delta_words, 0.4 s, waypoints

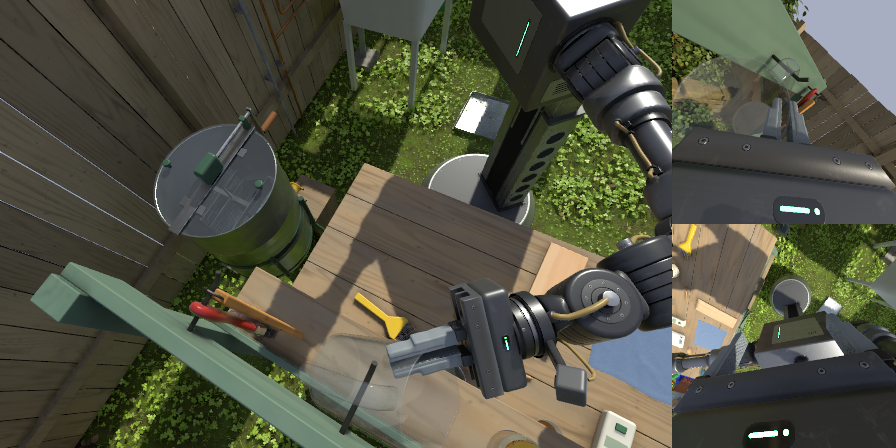R 137 343 734, 0 100 0, -27 0 96, 110. L 5 430 21, -97 -3 -24, -19 -53 83, 9. Camera 1082, -14 91 39, 99 15 0

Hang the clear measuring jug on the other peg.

R near 1 L down 2 open 31
